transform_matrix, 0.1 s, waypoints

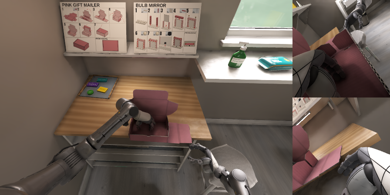R 447 -246 737, 29 91 -31, 95 -30 0, 51, tips 13 19 134, 25 85 135, 6 88 135, -11 90 131. L 573 25 779, 0 -1 -100, -9 100 -1, 54, tips 12 -10 134, 25 -80 136, 7 -82 136, -11 -81 132. Base. Head 2 45. Camera 132 2 1492, 71 3 -70, 4 -100 0
right matrix: 0.091 0.952 0.291 0.447 0.295 -0.305 0.906 -0.246 0.951 0.003 -0.308 0.737; gripper: 0.051; thumb: 0.013 0.019 0.134; index: 0.025 0.085 0.135; middle: 0.006 0.088 0.135; ring: -0.011 0.090 0.131
left matrix: -0.996 -0.090 -0.001 0.573 -0.090 0.996 -0.009 0.025 0.002 -0.009 -1.000 0.779; gripper: 0.054; thumb: 0.012 -0.010 0.134; index: 0.025 -0.080 0.136; middle: 0.007 -0.082 0.136; ring: -0.011 -0.081 0.132
base: 0.000 0.000 0.000
head: 0.040 0.780

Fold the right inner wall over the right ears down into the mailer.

right matrix: 0.094 0.953 0.289 0.455 0.300 -0.304 0.904 -0.238 0.949 0.001 -0.314 0.737; gripper: 0.058; thumb: 0.012 0.013 0.134; index: 0.025 0.089 0.136; ring: -0.011 0.089 0.131
left matrix: -0.996 -0.089 -0.007 0.572 -0.089 0.996 0.000 0.028 0.007 0.001 -1.000 0.769; gripper: 0.059; thumb: 0.012 -0.010 0.135; index: 0.025 -0.086 0.137; middle: 0.006 -0.083 0.137; ring: -0.011 -0.081 0.131
head: 0.043 0.780
